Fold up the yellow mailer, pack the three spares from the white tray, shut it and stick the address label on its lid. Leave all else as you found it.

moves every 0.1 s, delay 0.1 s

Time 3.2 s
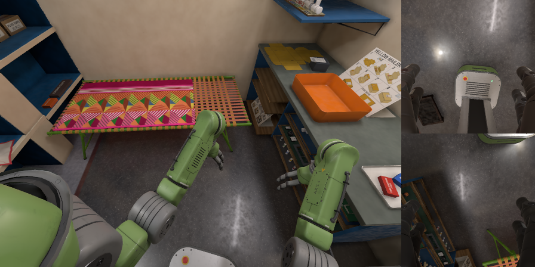C550 R601666317500600500403500523126t518426647i518574647m482574647r482426647e565626253 L504659346492599507599509486126t518574647i518426647m482426647r482574647e471618277 E514550

L468502521512487511500e498503499
L463501524515486512500e497503498
L459498525517485514500e497504498
L456494526520484515500e497506498
L453489527522484516500e497505497
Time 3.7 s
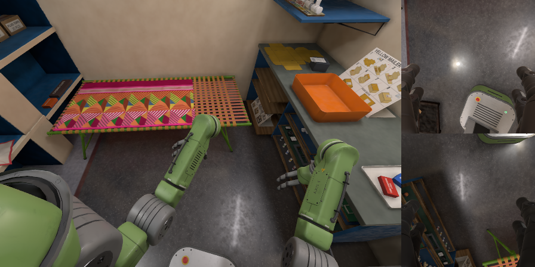C550 R601666317500600500403500523126t518426647i518574647m482574647r482426647e565626252 L484659359466591526594530516126t518574647i518426647m482426647r482574647e469620276 E514550

L451483527525484517500
L451477527528485517500
L453471526530488518500e495509495
L457465524532490518500e495507494
L463460521534493518500e495508493
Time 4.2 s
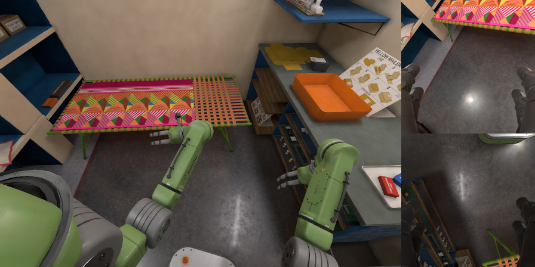C550 R601666317500600500403500523126t518426647i518574647m482574647r482426647e565626252 L458647374433557548573538556126t518574647i518426647m482426647r482574647e467624274 E514550

L470455519535498518500e494511493
L479452518535502519500
L489452516534507519500
L501454515532513518500e493508491
L514459513528518518500
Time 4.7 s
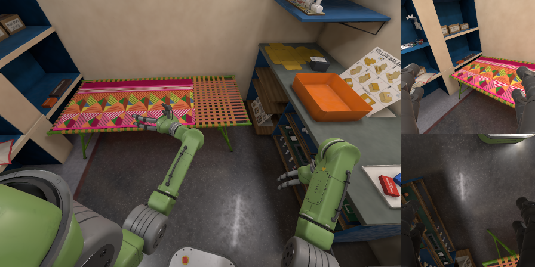C550 R601665317500600500403500523126t518426647i518574647m482574647r482426647e566625252 L446620385426497567566518573126t518574647i518426647m482426647r482574647e464628270 E514550

L527466513523524519500
L538477514516528520500
L546490514507529521500
L549504514499528522500
L548515513492526523500
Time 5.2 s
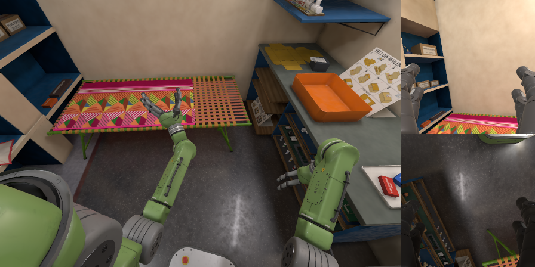C550 R601665317500600500403500523126t518426647i518574647m482574647r482426647e566626252 L466607393470457585586527544126t518574647i518426647m482426647r482574647e461634266 E514550

L544524512487522525500
L538531510484517528500
L531535508482514530500
L524537505481512531500
L516539502481510532500
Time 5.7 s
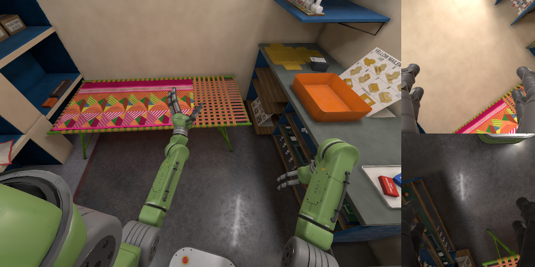C550 R601665317500600500403500523126t518426647i518574647m482574647r482426647e566626252 L487623400517480597569572503126t518574647i518426647m482426647r482574647e459635264 E514550

L508541499482508533500
Re500499501 L501541497482508533500e499501504
Re500498501 L495540495482508532500e500502507
L490537494482508532500
L487532493483510532500
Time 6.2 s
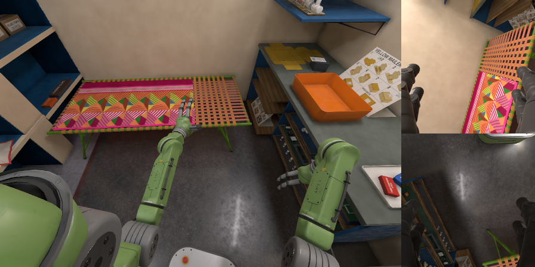C550 R601665317500600500403500523126t518426647i518574647m482574647r482426647e565625252 L490646399529527592515593468126t518574647i518426647m482426647r482574647e459635266 E514550

L486527492485513531500
L487522491486516530500
L489516490487519528500
L489511490488522527500
L490507490490524525500
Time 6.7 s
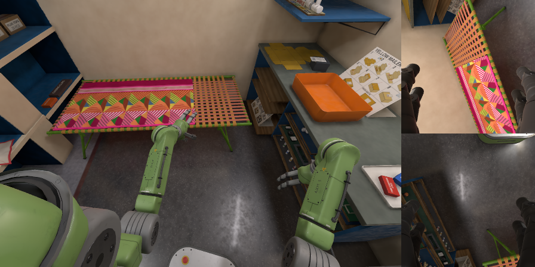C550 R601665317500600500403500523126t518426647i518574647m482574647r482426647e565625252 L483660394527564572454574451126t518574647i518426647m482426647r482574647e459631274 E514550

L489503489491525524500
L489499489492526522500
L488497490493526520500
L487496490494526518500
L486495490495525517500
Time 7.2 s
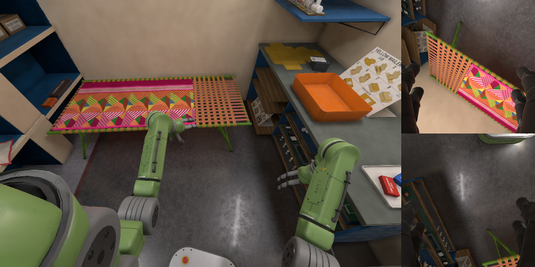C550 R601665317500600500403500523126t518426647i518574647m482574647r482426647e565625252 L477661388524583550412540476126t518574647i518426647m482426647r482574647e458626282 E514550

L486493491495524515500
L485493492495522514500
L485492494496521513500
L486492494497519511500
L487493494497517510500
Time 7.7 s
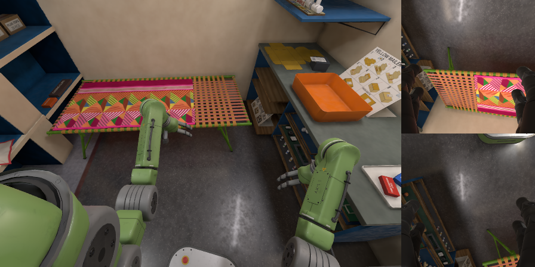C550 R601665317500600500403500523126t518426647i518574647m482574647r482426647e566625252 L469658384518592533402514515126t518574647i518426647m482426647r482574647e457621289 E514550

L488493495498515509500
L490493496498513507500
L491495497498510506500
L493496498499508504500
L495497498499505503500
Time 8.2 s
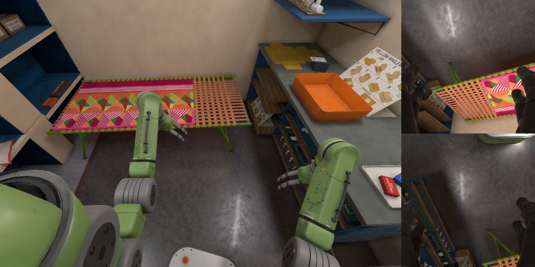C550 R601665317500600500403500523126t518426647i518574647m482574647r482426647e566625252 L463655382513596526407502538126t518574647i518426647m482426647r482574647e456618292 E514550

L497497498499503502500
L499498499
hold
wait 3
L500499498
hold
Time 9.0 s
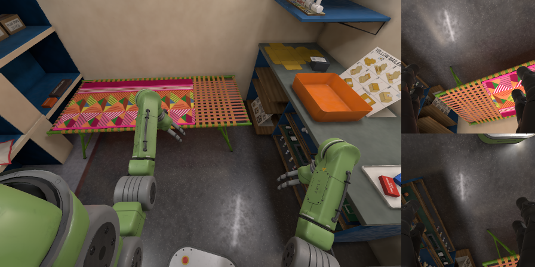C550 R601665317500600500403500523126t518426647i518574647m482574647r482426647e566625252 L462654381511596525409500542126t518574647i518426647m482426647r482574647e456618292 E514550

hold
L499499499
hold
L500499499
hold
R497499499
R494498498500499499500
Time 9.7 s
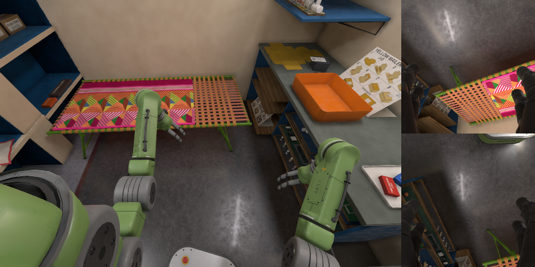C550 R601665317500600500403500523126t518426647i518574647m482574647r482426647e565625252 L462654381511596525409500542126t518574647i518426647m482426647r482574647e456618292 E514550

R491498498501499498500
R488498497501498498500
R485497496500498497500
R482496494500498496500
R480494493501497496500
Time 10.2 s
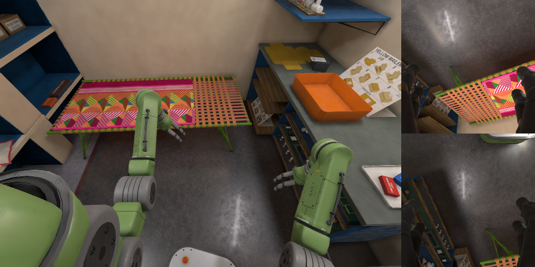C550 R595664315504600501402504521126t518426647i518574647m482574647r482426647e561626248 L462654381511596525409500542126t518574647i518426647m482426647r482574647e456618292 E514550

R478493492502497496500e490506487 Le500499501
R476493490502496495500
R478493487501495493500
R487494485499492487500
R504499487496490479500
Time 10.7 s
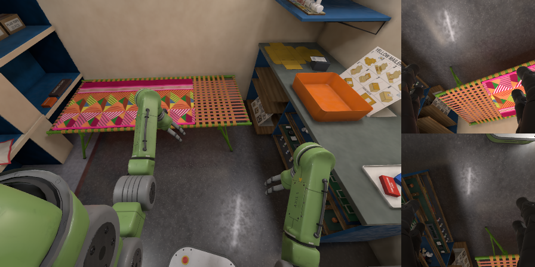C550 R584659310516599504402515513126t518426647i518574647m482574647r482426647e555628238 L462654381511596525409500542126t518574647i518426647m482426647r482574647e456617292 E514550

R520503494493488473500
R529502502492486471500
R532500509491485471500
R530496514491483470500e499505500
R525491520492481468500e498503499
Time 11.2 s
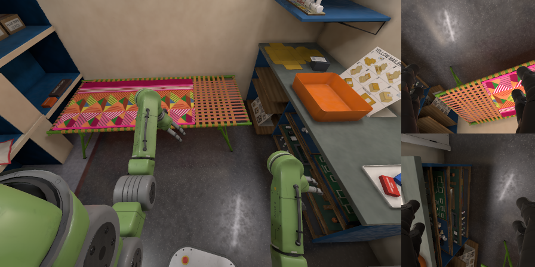C550 R598659311561579502422560485126t518426647i518574647m482574647r482426647e554631235 L462654381511596525409500542126t518574647i518426647m482426647r482574647e456617292 E514550

R517486527492478467500
R508483534492476467500
R498482542491473467500
R485483548491470466500
R469486553491467466500
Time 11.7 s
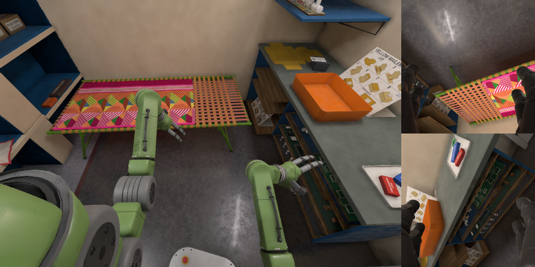C550 R603650330590534527482585451126t518426647i518574647m482574647r482426647e553635236 L462654381511596525409500542126t518574647i518426647m482426647r482574647e456617292 E514550

R452491554490464466500
R436499554489461467500
R421510549487459468500
R409520541487457468500
R403527531486457467500
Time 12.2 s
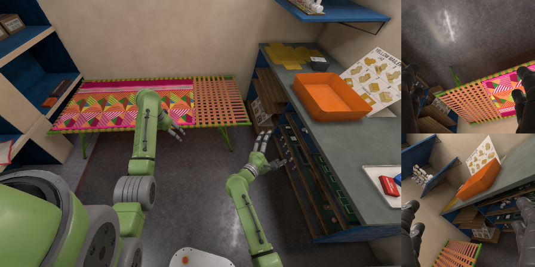C550 R565650361554495584572554457126t518426647i518574647m482574647r482426647e552639235 L462654381511596525409500542126t518574647i518426647m482426647r482574647e457617292 E514550

R406527519487459466500
R417518508489462464500
R433507500492466461500
R450500494494470458500
R465499491495474456500
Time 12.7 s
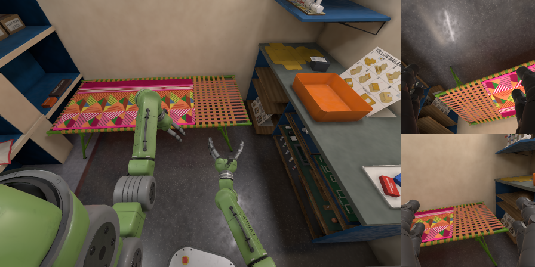C550 R524658366495497600600493505126t518426647i518574647m482574647r482426647e553640232 L462654381512596525409500542126t518574647i518426647m482426647r482574647e457617292 E514550

R476504489496477455500
R485510488495479455500e502501493
R492514490493481456500e501501498
R497514494493483459500e499500505
R501512498493484462500e498499511
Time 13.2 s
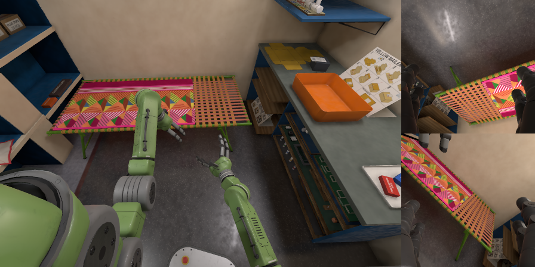C550 R513664360464529589548424544126t518426647i518574647m482574647r482426647e554639230 L462654381512596525409500542126t518574647i518426647m482426647r482574647e456617292 E514550

R506509499492485465500e497498516
R511507499491486467500e497497518
R514506496490486470500e497497518
R516503493489487474500e497496518
R517501490489487477500e498496517
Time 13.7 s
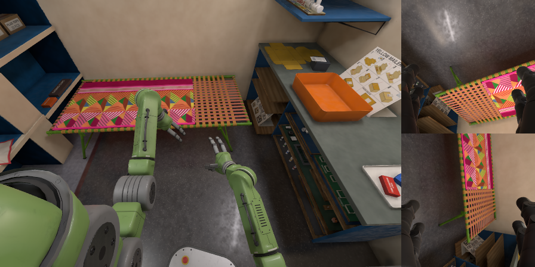C550 R519669358468562572486422561126t518426647i518574647m482574647r482426647e552637237 L462654381512596525409500542126t518574647i518426647m482426647r482574647e457617292 E514550

R517498488489487479500e498495516
R518496487489487481500e499495516
R519494486489488483500e499494515
R520493485490488484500e499494514
R521491485490488485500e500494513
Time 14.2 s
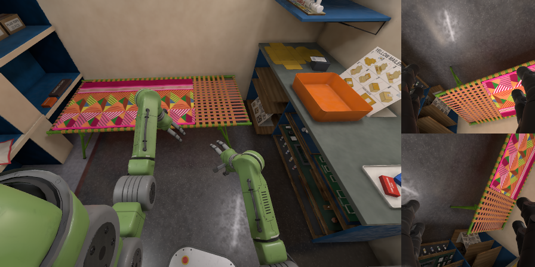C550 R528668352478581554451443565126t518426647i518574647m482574647r482426647e552635244 L462654381512596525409500542126t518574647i518426647m482426647r482574647e456617292 E514550

R522490486491488485500e500495513
R522490487491488485500e500495513
R522490487492489486500e500495512
R522488488493490487500e500495510
R521488489493491488500e501495510
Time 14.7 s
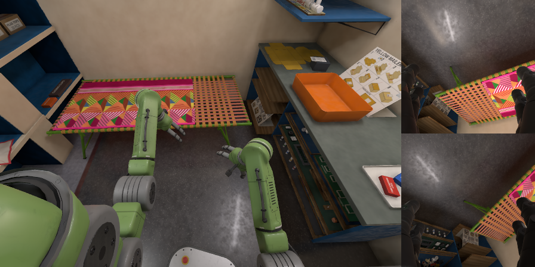C550 R541663345492592538425469558126t518426647i518574647m482574647r482426647e552633249 L462654381512596525409500542126t518574647i518426647m482426647r482574647e456617292 E514550

R520488490494491489500e501495510
R518489491494492491500e501496509
R517490492495493491500e501497508
R516491493496494492500e500497507
R514491494496495493500e500497506
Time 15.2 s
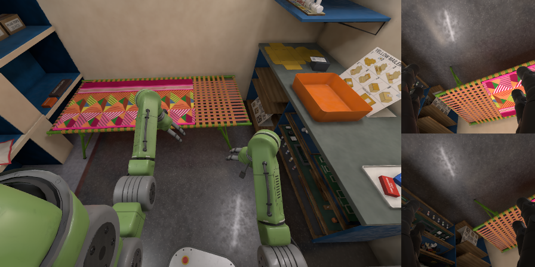C550 R551658340504596529412490547126t518426647i518574647m482574647r482426647e552631252 L462654381512596525409500542126t518574647i518426647m482426647r482574647e456617292 E514550

R511492495497496494500e500497506
R509494496498497495500e500498504
R507495496498498497500e500499503
R504496497499499498500
R502498498
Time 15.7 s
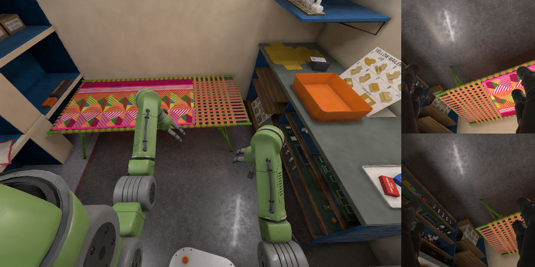C550 R557654338511596525409499542126t518426647i518574647m482574647r482426647e552630254 L462654381512596525409500542126t518574647i518426647m482426647r482574647e456617292 E514550

hold
hold
R500500499
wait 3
R500499498
hold
hold
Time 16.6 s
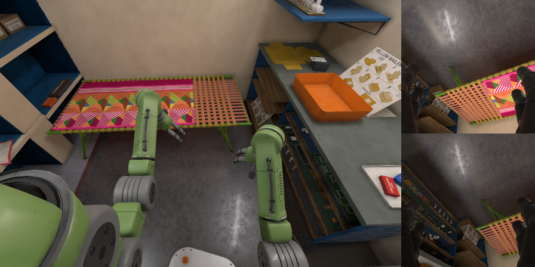C550 R557654338512596525409500542126t518426647i518574647m482574647r482426647e552630254 L462654381512596525409500542126t518574647i518426647m482426647r482574647e456617292 E514550

hold
R500494498500499500500t500506500i500494500m500495500r500505500 L499494498501500500500t500494500i500506500m500506500r500494500
R500490497t500511500i500489500m500489500r500511500 L499490497t500489500i500511500m500511500r500489500
R500492497t500511500i500489500m500489500r500511500 L499492497t500489500i500511500m500511500r500489500
Rt500509500i500489500m500489500r500511500 Lt500491500i500511500m500511500r500489500
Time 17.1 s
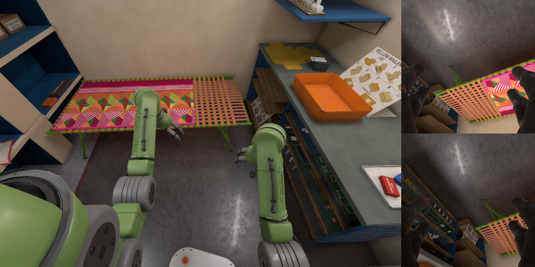C550 R557652337511596525409500541111t518436647i518563647m482564647r482436647e552629254 L462652380512596525409500542111t518564647i518436647m482436647r482564647e456617291 E514550

Rt500506500i500489500m500489500r500511500 Lt500494500i500511500m500511500r500489500
Rt500505500i500489500m500489500r500511500 Lt500495500i500511500m500511500r500489500
Rt500505500i500489500m500489500r500511500 Lt500495500i500511500m500511500r500489500
Rt500507500i500489500m500489500r500511500 Lt500493500i500511500m500511500r500489500 B501500499
Rt500508500i500489500m500489500r500511500 Lt500492500i500511500m500511500r500489500 B503501498
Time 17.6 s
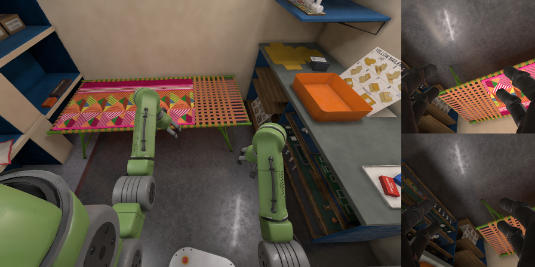C550 R557652337511596525409500541085t518446647i518547647m482547647r482453647e552629254 L462652380512596525409500542085t518554647i518453647m482453647r482547647e456617292 E514550

Rt500508500i500489500m500489500r500511500 Lt500492500i500511500m500511500r500489500 B507503495
Rt500508500i500488500m500489500r500511500 Lt500491500i500512500m500512500r500488500 B511505492
Rt500509500i500488500m500488500r500512500 Lt500491500i500512500m500512500r500488500 B515507489
Rt500509500i500495500m500495500r500505500 Lt500491500i500505500m500505500r500495500 B519508486
R500500500t500510500i500495500m500494500r500506500 Lt500490500i500505500m500505500r500495500 B523509484
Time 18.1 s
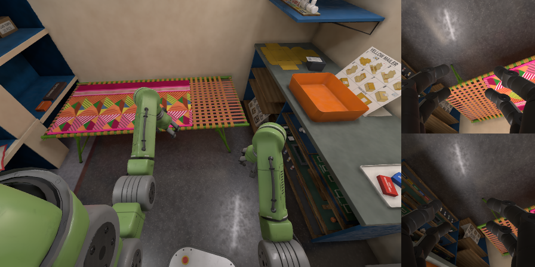C550 R557652338511596525409500541055t518460647i518531647m482532647r482468647e552629255 L462652381512596525409500542055t518540647i518469647m482469647r482531647e456617292 E514550

Rt500512500 Lt500488500 B526510481
Rt500505499i500489498m500489498r500511498 Lt500494499i500512498m500512498r500488498 B529512479
Rt500502500i500499500m500499500r500501500 Li500502500m500502500r500498500 B533513476
Rt500504499i500497499m500497499r500503499 Lt500498500i500499500m500499500r500501500 B536514474
Rt500503500i500504500m500503500r500497500 B539515471
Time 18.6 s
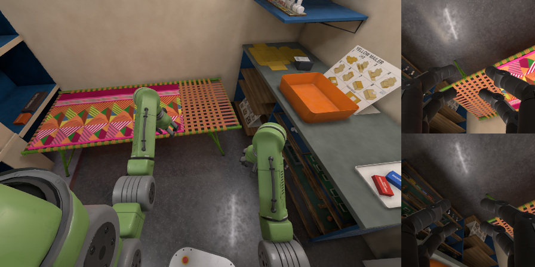C550 R557651338511596525409500541040t518470647i518526646m482526646r482474646e553629255 L462652381512596525409500542040t518530646i518474647m482474647r482526647e456617292 E514550

B542517469
B545518467
B548518466
B550519464
B552520462
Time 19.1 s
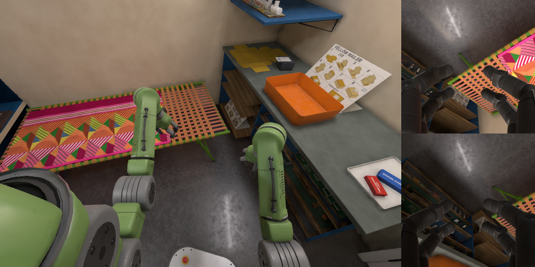C550 R557652337511596525409500541041t518472647i518528646m482527646r482473646e553629254 L462652381512596525409500542040t518528647i518472647m482472647r482528647e457617292 E514550

B555521460
B557522459
B558522458
B560522457
B561523456
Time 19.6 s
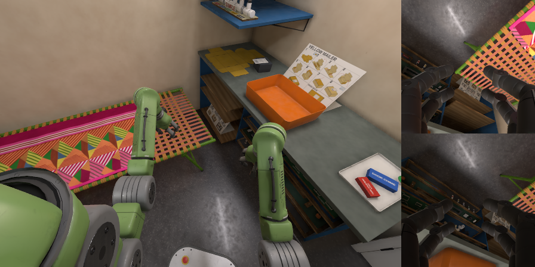C550 R557652337511596525409500541041t518472647i518528646m482527646r482473646e553629254 L462652381512596525409500542040t518528647i518472647m482472647r482528647e457617292 E514550

B561524455
B562524455
B563523455
B564523454
B564524454
